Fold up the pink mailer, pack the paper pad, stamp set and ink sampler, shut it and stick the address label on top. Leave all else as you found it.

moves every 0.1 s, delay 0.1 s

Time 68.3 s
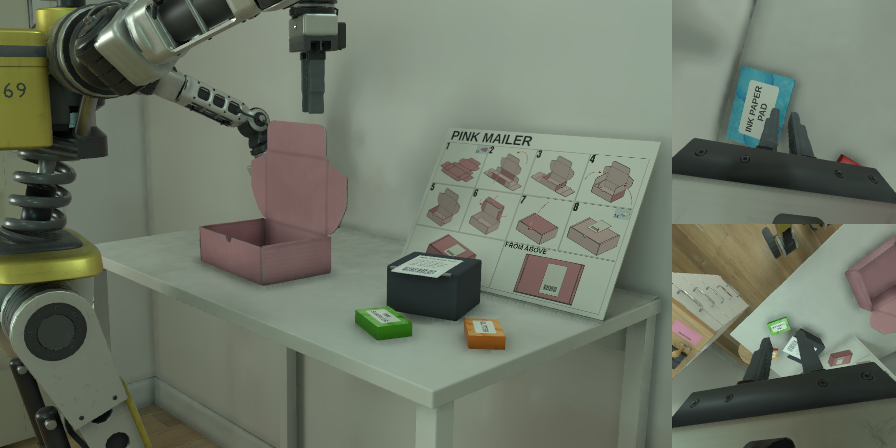C511 R496516523500600500476500597034e491473453 L478582698541591495437524426014e400502665

hold
hold
hold
hold
hold
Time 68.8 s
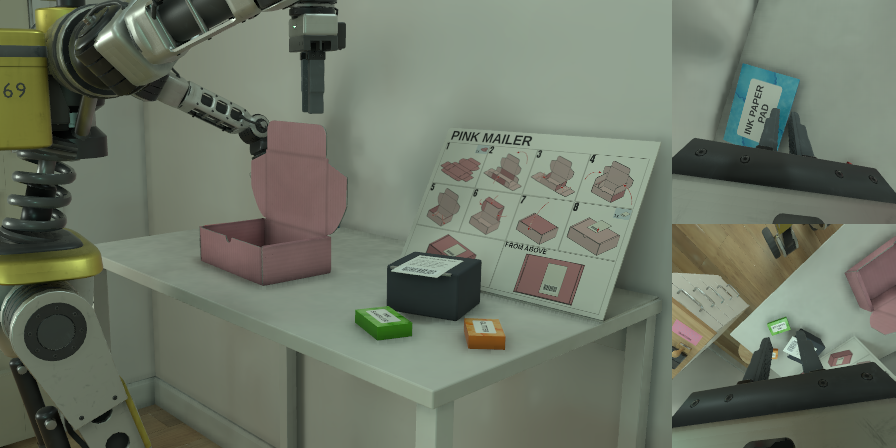C511 R496516523500600500476500597034e491473453 L479584698542591495438524425014e402505664

L500506500
L501513500
L501517499
L501515500
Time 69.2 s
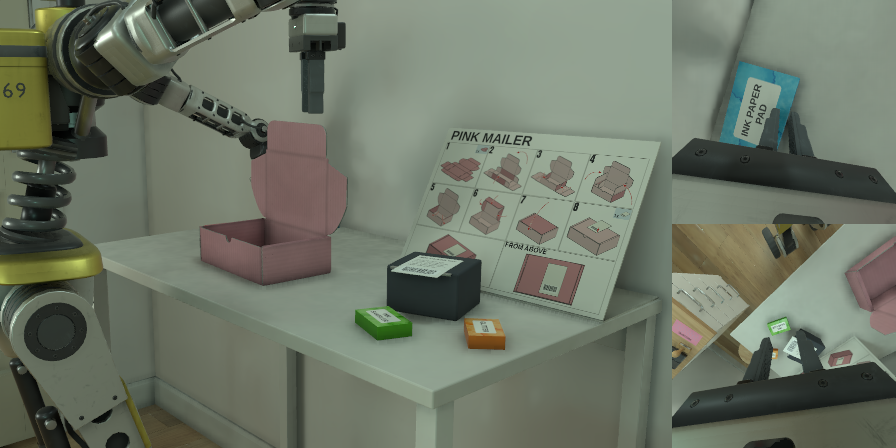C511 R496516523500600500476500597034e491473453 L479588698542591495438524425014e403507663

L500513500
L500509498
L496506488
L492506475
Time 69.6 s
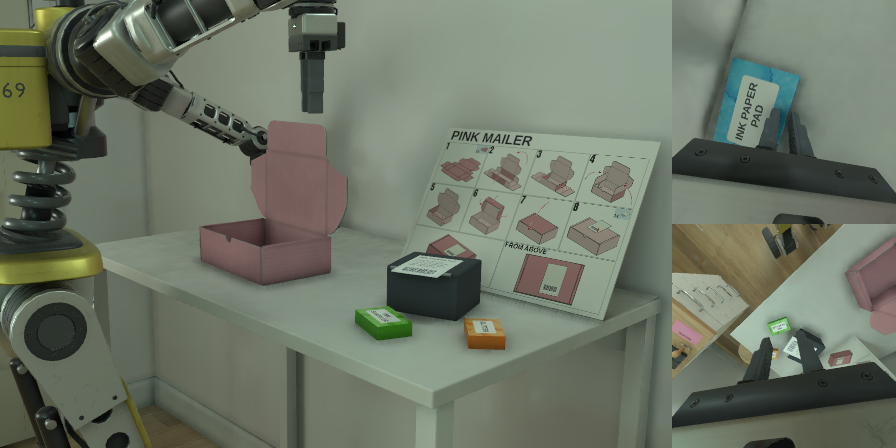C511 R495516523500600500476500597034e491473453 L479591698542590496439525425015e405510662

L489506466
L487506462e483481507
L487506461e487482505
L487506461e486490504
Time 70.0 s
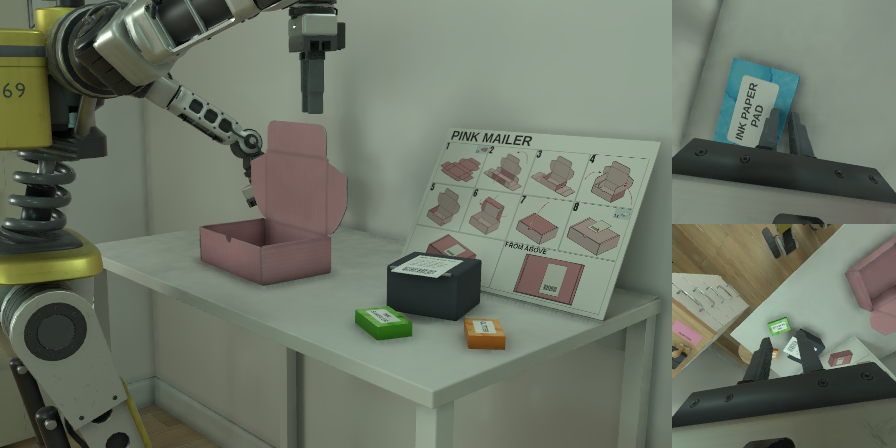C511 R496516523500600500476500597034e491474453 L476591685543590497439526425015e397503666

L487506463e487495503
L488506469e489498502
L492506480
hold
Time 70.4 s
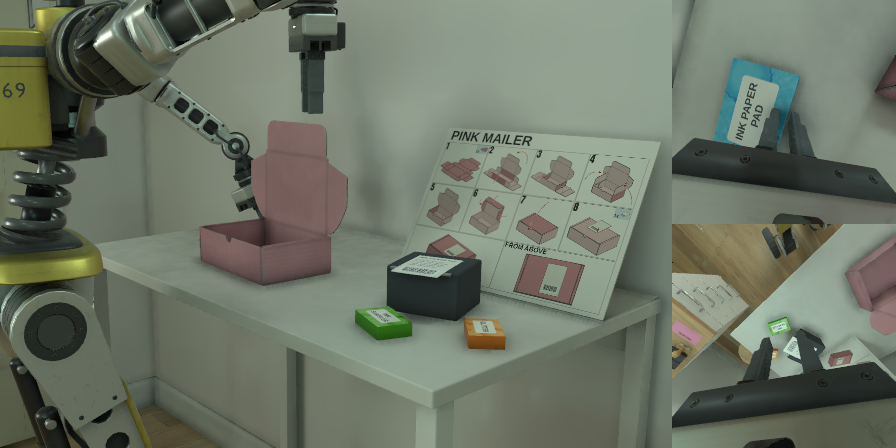C511 R496516523500600500476500597034e491473453 L472591672543590497439526425015e391499667

hold
hold
L497491497e491499501
L497477500499501503534e488496502
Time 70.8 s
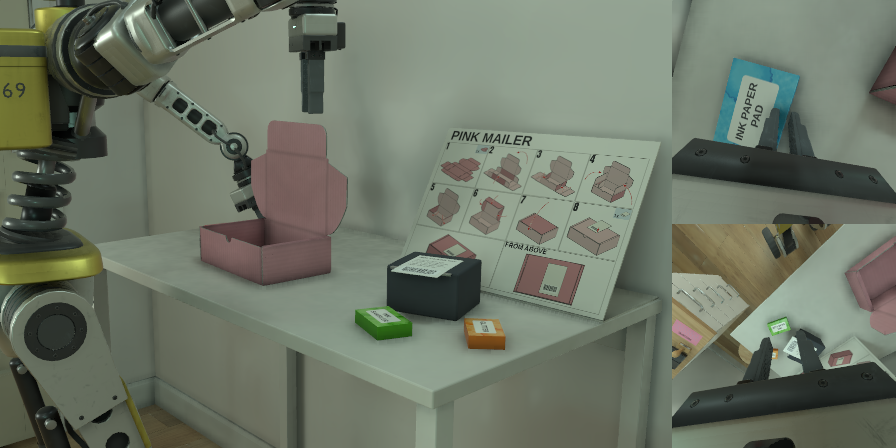C511 R496516523500600500476500597034e491474453 L471590671542591496439525425014e389498667

L498470512500501506500e494490501
L498476519501501510540
L503482522501502514539
L508488519502502518540
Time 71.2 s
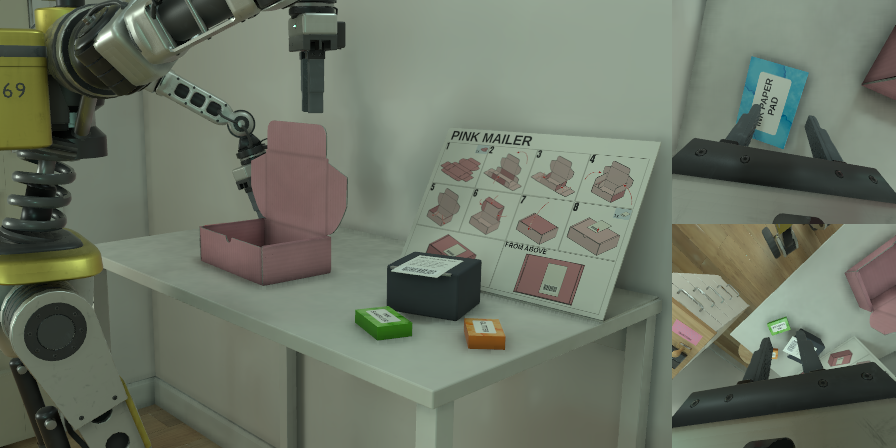C511 R496516523500600500476500597034e491473453 L470580678529596496434517427088e392495667

L516497513503502520522
L521508508503502520500
L516518504502502515500
L506522502501501508500
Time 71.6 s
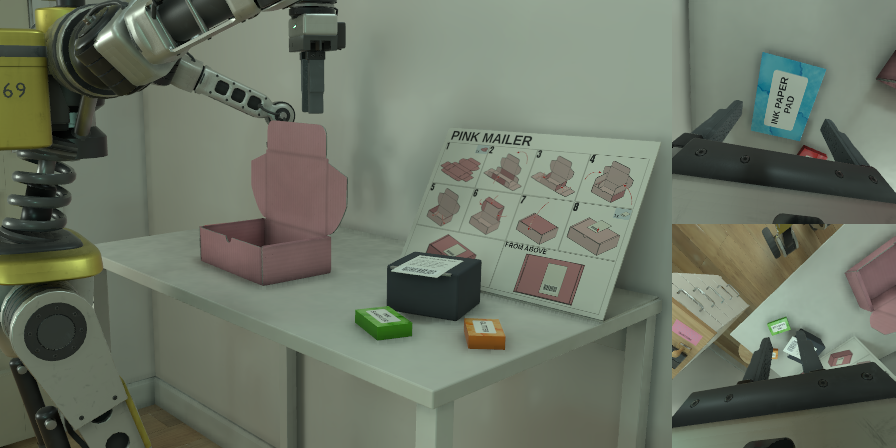C511 R496516523500600500476500597034e491473453 L478581682505600499430502429110e409496661

L500515502
L500506501
L500501501501500500500
L500500500
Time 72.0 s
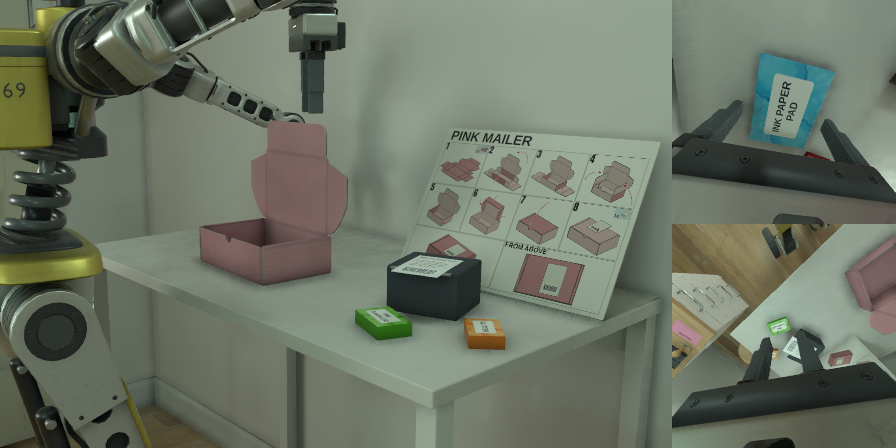C511 R496516523500600500476500597034e491473453 L478586682500600499429500429110e417502657

hold
L500500500
L499507500
L499514499
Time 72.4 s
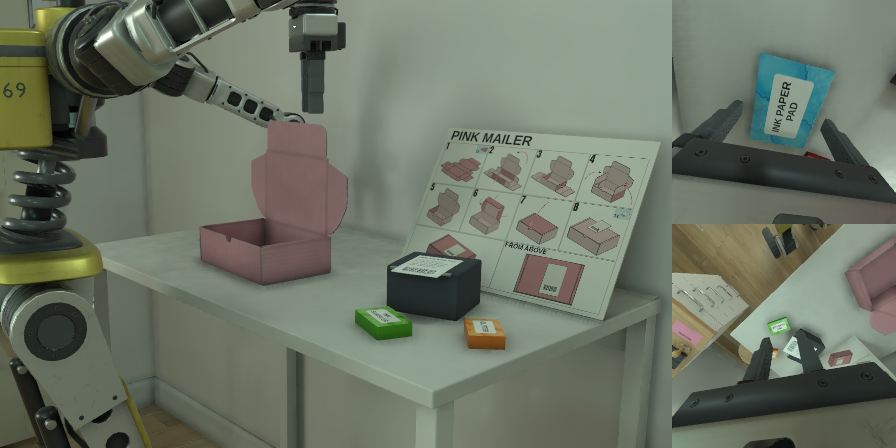C511 R496516523500600500476500597034e491473453 L478587682500600500429500429110e417502657

L499518499500501500500
L500516500
L500511500
L500505500
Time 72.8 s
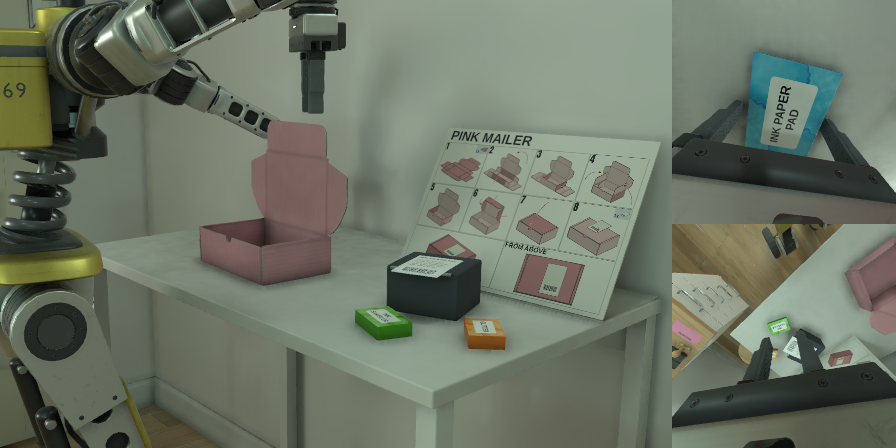C511 R496516523500600500476500597034e491473453 L478594682500600500429500430110e419507655

L500502500
hold
hold
L500500500500500500487
hold
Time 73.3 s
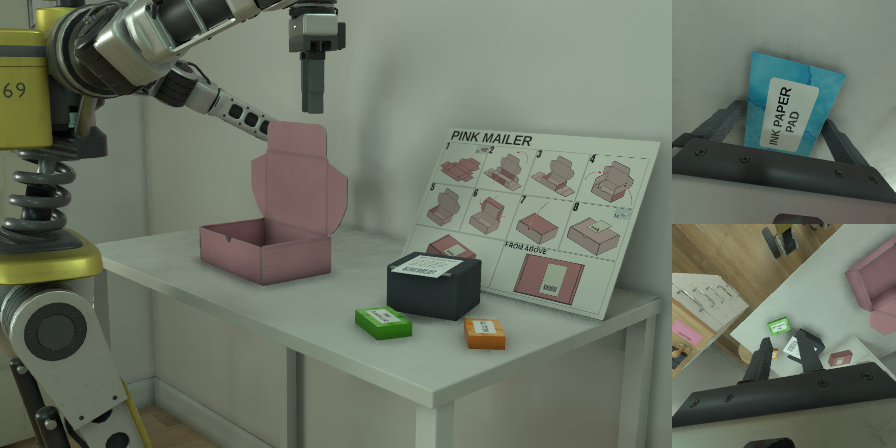C511 R496516523500600500476500597034e491473453 L478594682500600500429500430110e419507655

hold
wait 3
L500491500
L499479500
L491465503
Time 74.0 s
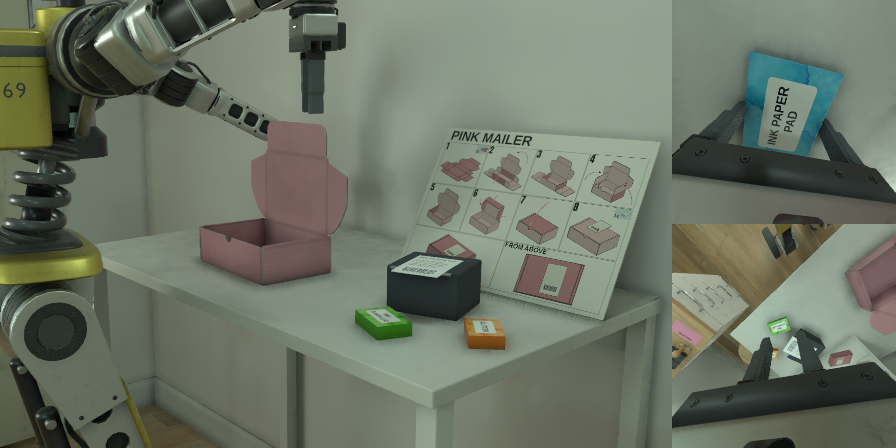C511 R496516523500600500476500597034e491473453 L478593682500600500429500430100e418506656

L481457505
L467458507500501500500
L455465506e451470518
L449471501499501500500e443480515
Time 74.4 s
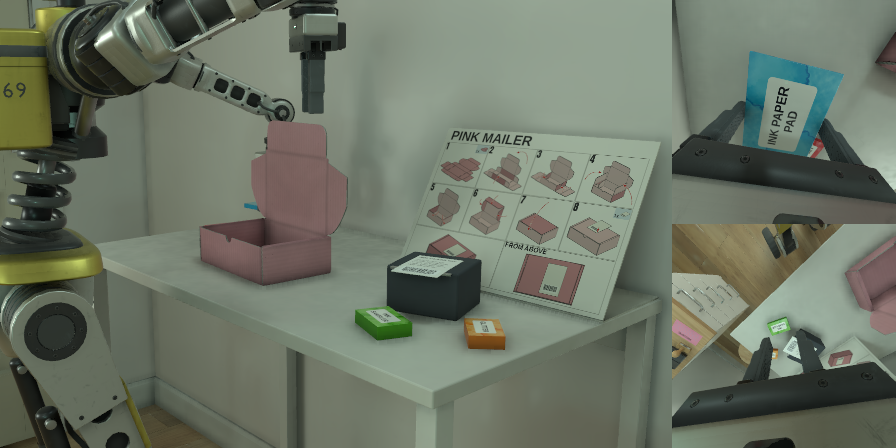C511 R496516523500600500476500597034e491473453 L470576684500600501428501430100e406494663

L447474495499502500500e438487510
L447476487e438493505
L449478479500502501500e439495499
L455481468499503501500
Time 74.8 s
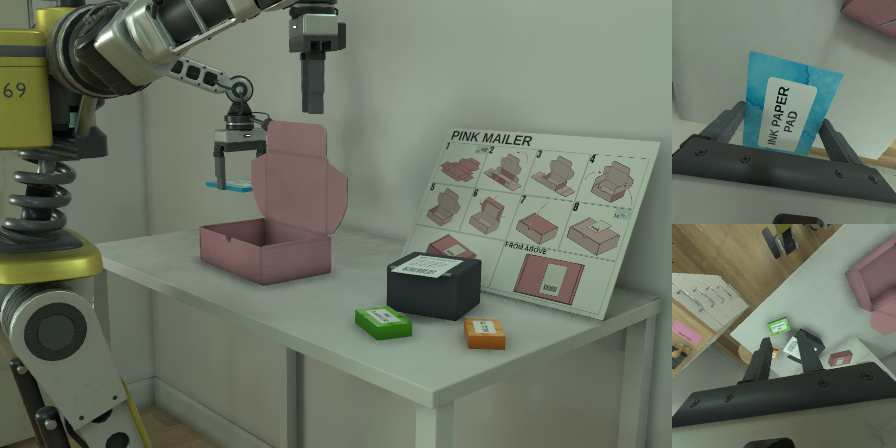C511 R496516523500600500476500597034e491474453 L445563681501600500427501432100e373486668

L462485458499503501500
L474489450
L485493445500502501500
L498497443
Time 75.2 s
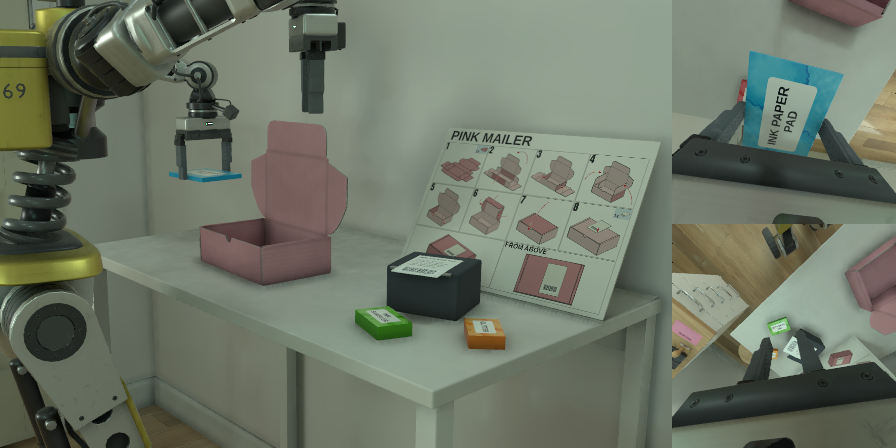C511 R496516523500600500476500597034e491474453 L431558666501600500424501435100e360489665

L509499442499502501500
L520503444499502500500e543485506
L527505447499502500500
L534507451500502500500
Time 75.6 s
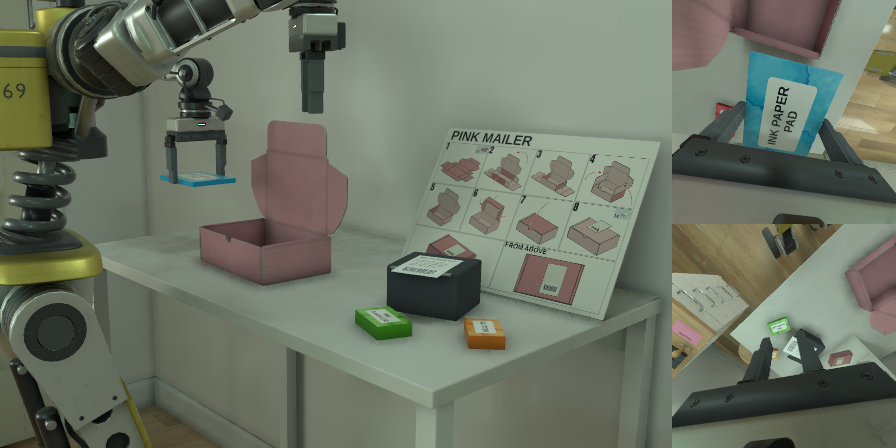C511 R496516523500600500476500597034e491474453 L433557641500600500422500437100e368486667

L539509454500502500500
L543510458499502500500e569495489
L545511462e565497483
L547513467
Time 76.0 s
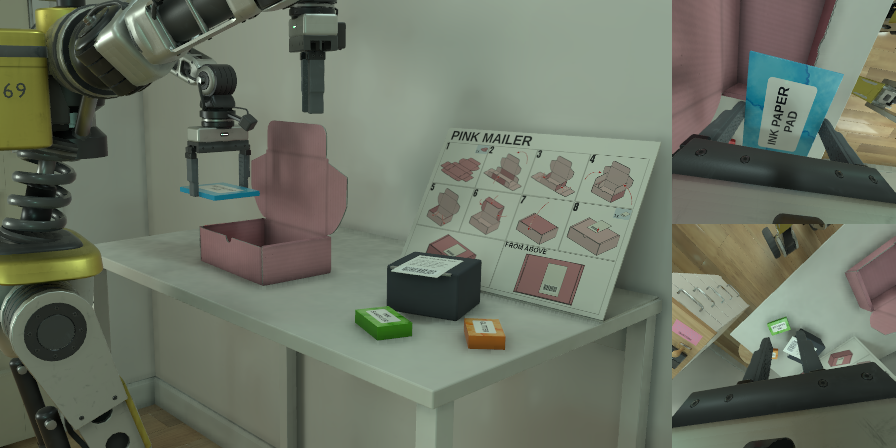C511 R496516523500600500476500597034e491474453 L451561619500600500420500439100e404481662

L545515473
L532517482
L517517491
L507511497
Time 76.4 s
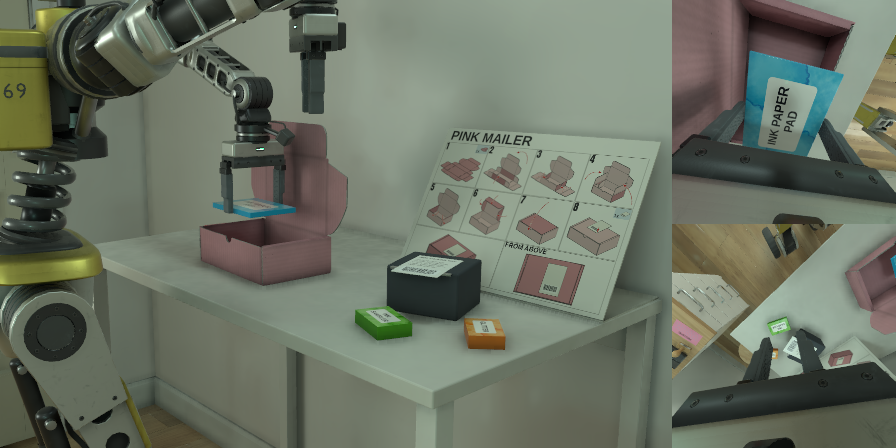C511 R496516523500600500476500597034e491474453 L466568609499600500420499439100e419486655

hold
hold
hold
L503509504500501500500
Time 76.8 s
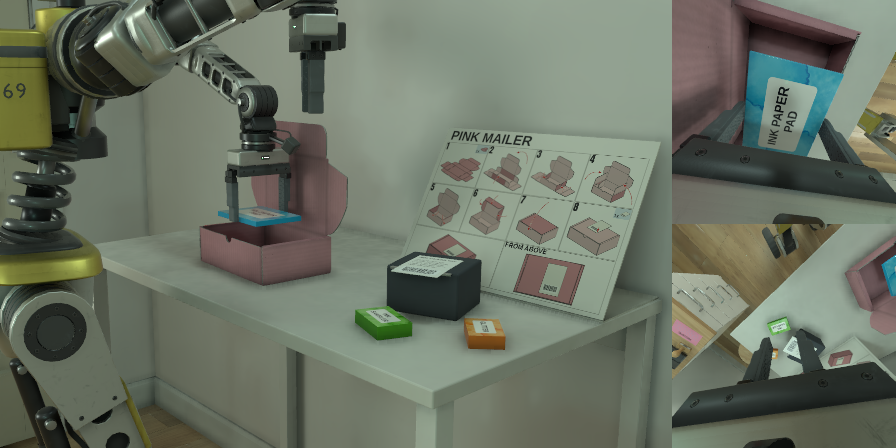C511 R496516523500600500476500597034e491474453 L467570609500600500420500439100e420486655

L505520506
L503531504
L501537501
L500536500
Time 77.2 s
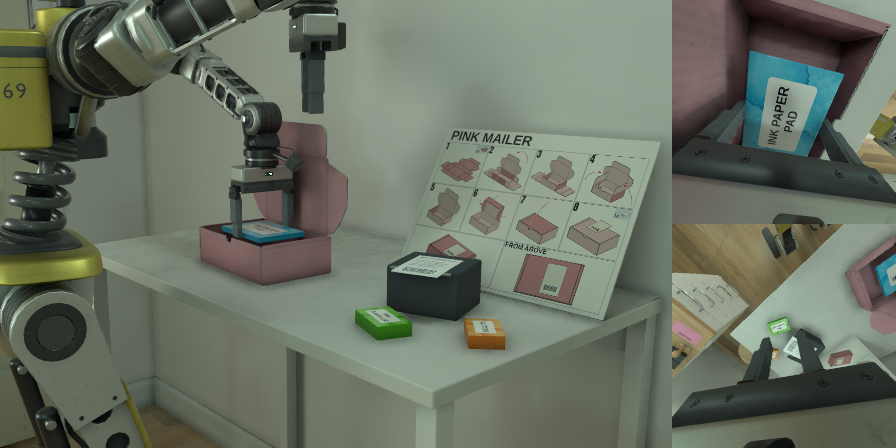C511 R496516523500600500476500597034e491474453 L469580610500600500420499440100e421491655

L500532500
L500523500
L500515500
L500507500
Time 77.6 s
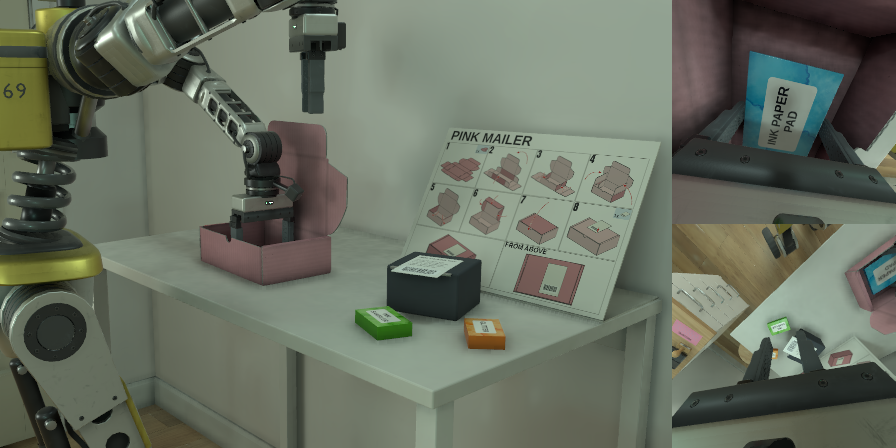C511 R496516523500600500476500597034e491474453 L469592610500600500420500440100e424499653

L500502500500500500506
hold
hold
hold
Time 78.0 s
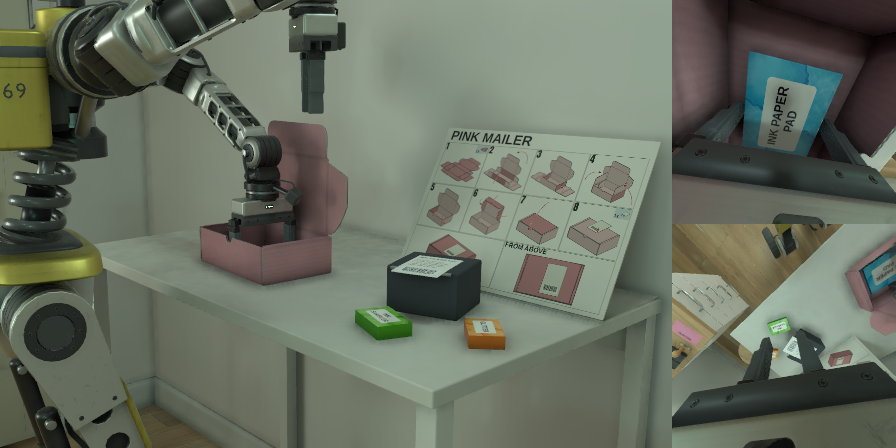C511 R496516523500600500476500597034e491474453 L469593610500600500420500440106e424501652

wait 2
L500488500e501489500
L500474500e498480503
L500458500e492475506
L497449501e487472508
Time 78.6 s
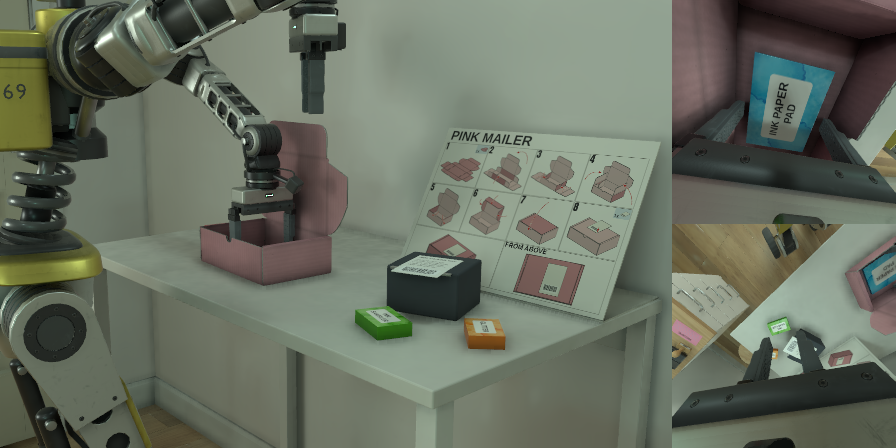C511 R496516523500600500476500597034e491474453 L469583610500600500420500440106e422493654

L482455505e477473513
L464470511500500500495e466480517
L454486522500501500500
L451497533500502500495
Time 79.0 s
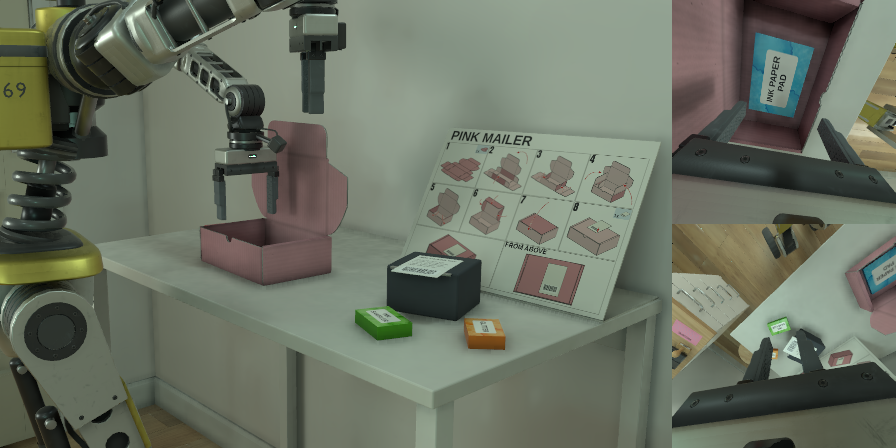C511 R496516523500600500476500597034e491473453 L456569616501600500420500441101e408484661

L454501541500502501500
L459500546500503501495
L465499550500503501500e434510507
L471499554500503500495e437515501
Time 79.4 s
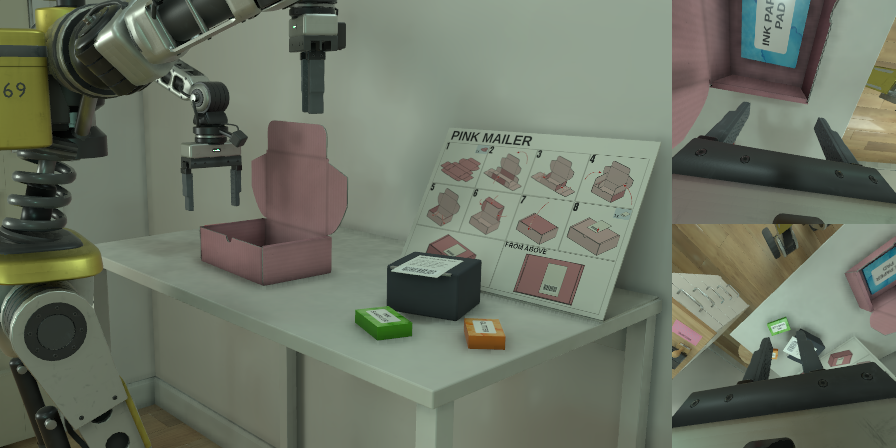C511 R496516523500600500476500597034e491474453 L440569632500600499418500443091e387486667

L478499558501503501500e451514497
L485499561501502501496e465508496
L493501561e483504497
L499504561500501500500e497499499
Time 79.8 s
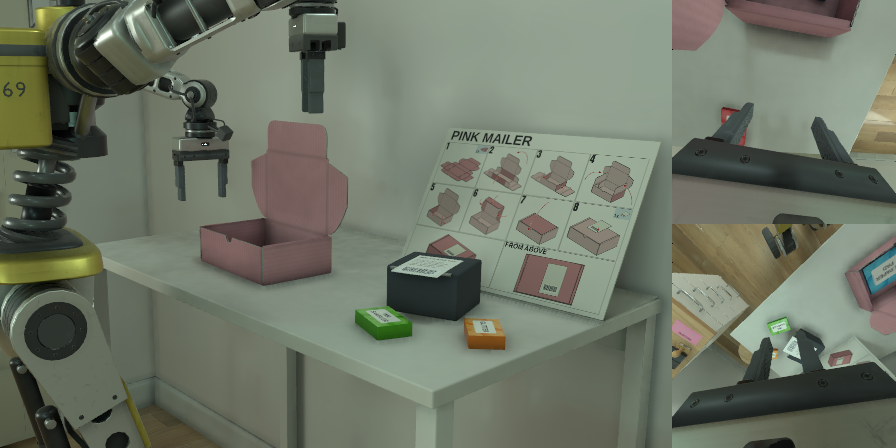C511 R496516523500600500476500597034e491473452 L432568661500600500416500446082e363491667

L506510560
L512515558
L514526550
L515533540
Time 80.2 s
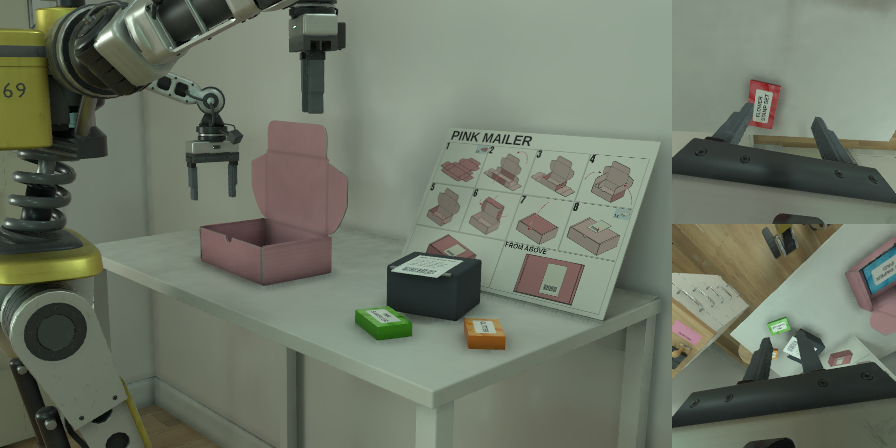C511 R496516523500600500476500597034e491474453 L436575685500600499415500447082e372492668

L511533524
L506527510
L503515502
L501505500
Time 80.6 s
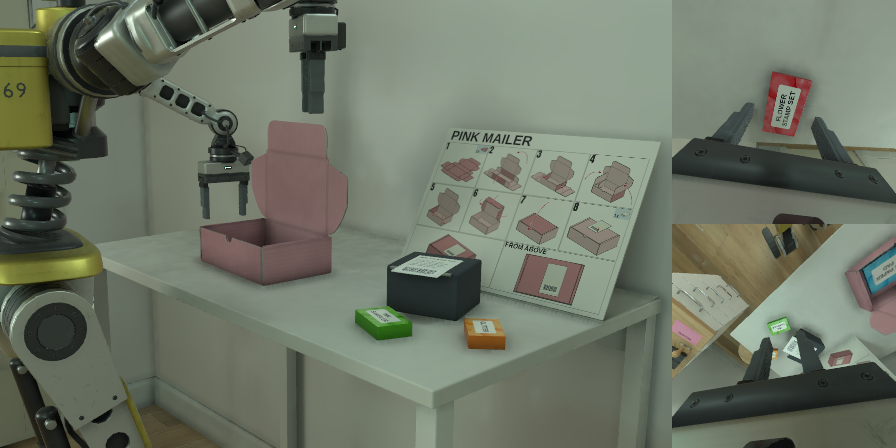C511 R496516523500600500476500597034e491473453 L439586692500600499415500447082e379496668

hold
hold
hold
L500508500
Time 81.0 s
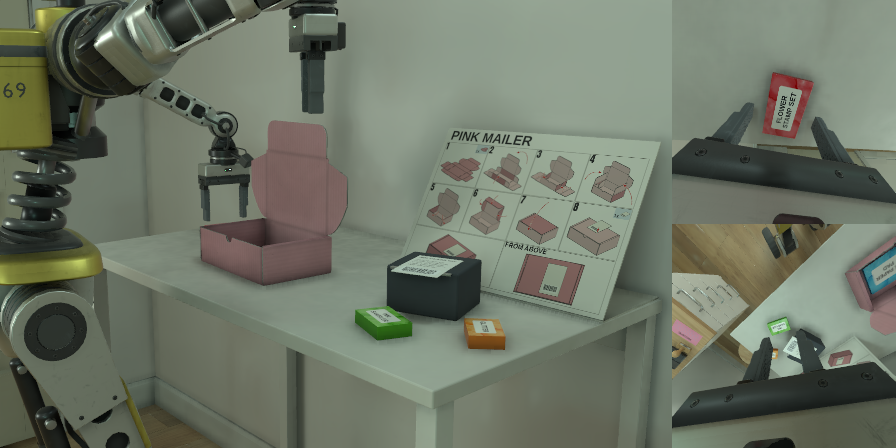C511 R496516523500600500476500597034e491473453 L439586692500600500415500447082e380497668

L499515500500499500500
L500518499
L500515500
L500510500
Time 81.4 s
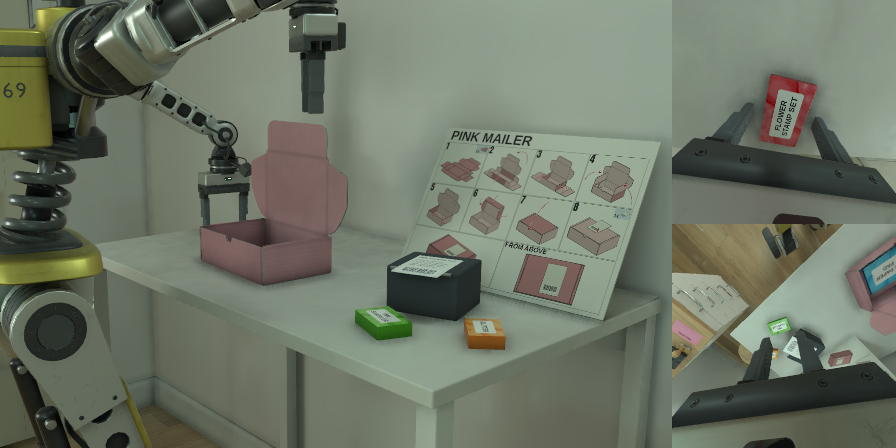C511 R496516523500600500476500597034e491473453 L439592692500600500416500446082e382499668

L500505500
hold
hold
L500500500500500500473
